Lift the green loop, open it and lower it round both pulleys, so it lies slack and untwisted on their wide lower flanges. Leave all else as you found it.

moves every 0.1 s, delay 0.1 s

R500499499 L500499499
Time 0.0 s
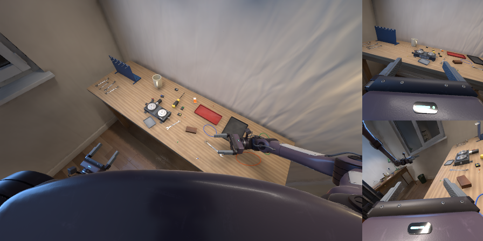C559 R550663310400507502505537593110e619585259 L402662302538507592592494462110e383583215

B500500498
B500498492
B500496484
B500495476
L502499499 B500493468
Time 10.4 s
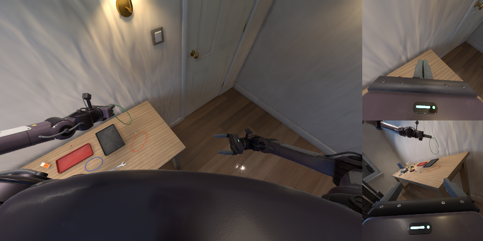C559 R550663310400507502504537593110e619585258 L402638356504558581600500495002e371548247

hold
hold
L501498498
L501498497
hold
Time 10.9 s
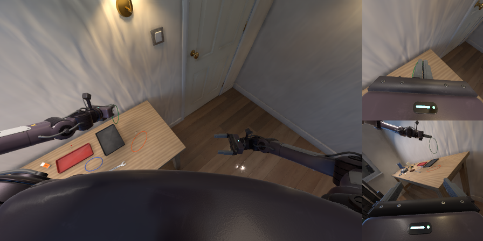C559 R550663310400507502505537593110e619585258 L402638356504558581600500495002e371548247

hold
hold
hold
hold
hold
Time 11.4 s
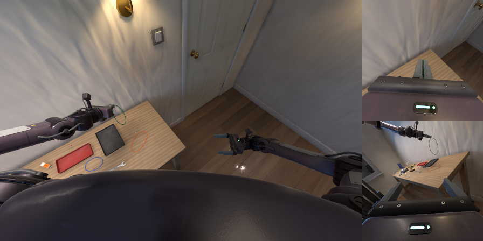C559 R550663310400507502505537593110e619585258 L402638356504558581600500495002e371548247

hold
hold
hold
hold
B499501501
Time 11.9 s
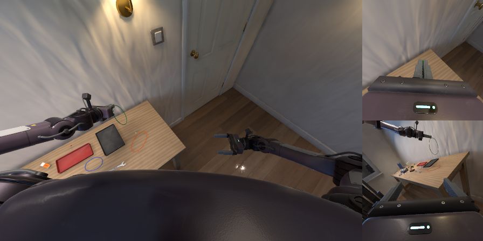C559 R550663310400507502505537593110e619585258 L402638356504558581600500495002e371548247

B496505506
B492512514
B486520523
B481526531
B476532538
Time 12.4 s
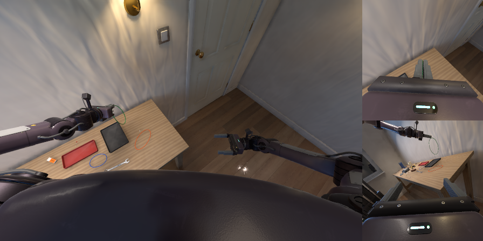C560 R549664309400507502504537593110e617585257 L401637355503559581600501495002e369547246

B472538544
B468542550
B464546555
B461549559
B460551562
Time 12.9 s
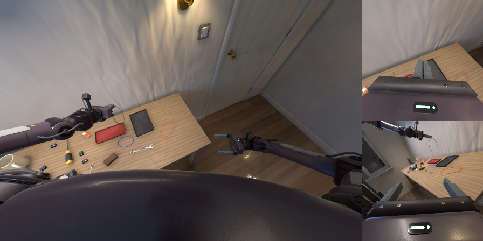C560 R550663309400507502504537593110e619585257 L402638355504559581600500495002e371547246

B459553564
B458554565
B458554565
B459553564
B460551561
